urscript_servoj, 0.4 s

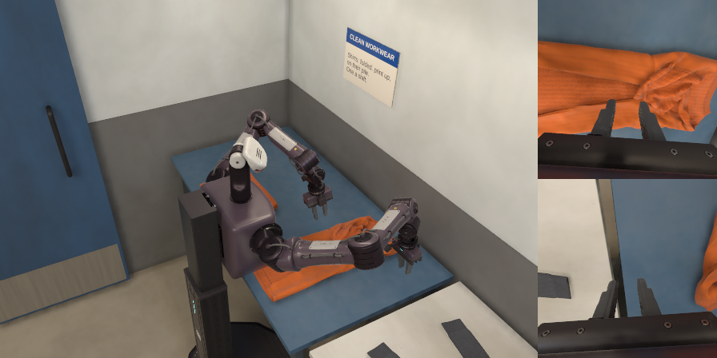R joints 126 49 -127 87 -79 18 -54, 544 -347 954, 8 -4 -100, 3 100 -3, 27. L joints 123 27 -105 116 -72 18 85, 428 40 974, 14 -9 -99, 99 -9 14, 33. Torso joints 649. Base. Camera -459 -1181 2237, 38 72 -58, 88 -48 -1
servoj([2.1905, 0.8512, -2.2212, 1.5241, -1.3785, 0.3218, -0.9493]) # right
rq_move(192) # right
servoj([2.1440, 0.4651, -1.8364, 2.0161, -1.2482, 0.3207, 1.4752]) # left
rq_move(180) # left
set_torso([0.649])
set_base([0.000, 0.000, 0.0000])

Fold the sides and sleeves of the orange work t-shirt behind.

servoj([2.1957, 0.8528, -2.1821, 1.5596, -1.3866, 0.3216, -0.6653]) # right
rq_move(185) # right
servoj([2.2089, 0.4795, -1.9273, 1.9724, -1.2132, 0.3606, 1.3916]) # left
set_base([0.000, 0.000, -0.0004])
